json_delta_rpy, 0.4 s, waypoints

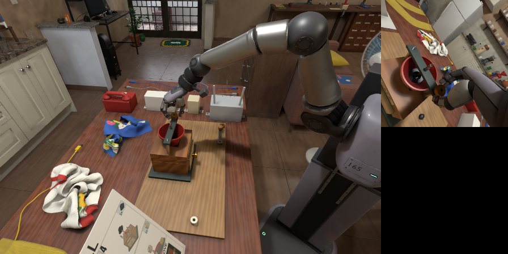R 337 -561 1061, -1 1 -100, 79 -62 -1, 28, tips 13 19 104, 20 60 105, 5 60 105, -8 34 55. Base. Camera 713 -104 1501, -54 -54 -65, -70 72 -1

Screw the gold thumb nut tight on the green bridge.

{"arm": {"position": {"x": 1.0, "y": -0.4, "z": 0.3}, "rotation": {"roll": -0.5, "pitch": -0.2, "yaw": 56.0}, "thumb": {"thumb_x": 0.2, "thumb_y": 0.7, "thumb_z": 0.0}, "index": {"index_x": 0.4, "index_y": 0.0, "index_z": 0.0}, "middle": {"middle_x": 0.0, "middle_y": 0.4, "middle_z": 0.0}, "ring": {"ring_x": 0.0, "ring_y": -0.3, "ring_z": -0.3}}}
